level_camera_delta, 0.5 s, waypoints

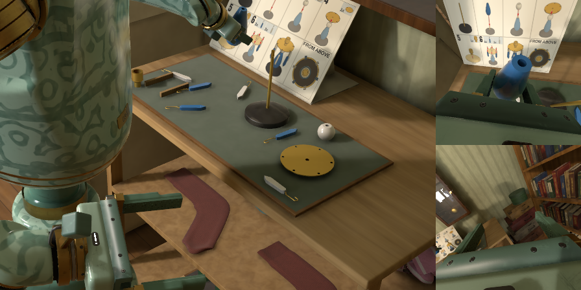R -18 572 636, 95 7 29, 27 25 -93, 110. L 86 750 1610, 51 60 62, 63 23 -74, 52. Base. Camera 1656, 2 56 83, 100 -4 0

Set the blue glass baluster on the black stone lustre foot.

R500500500 L581442393486476477490 B500500500
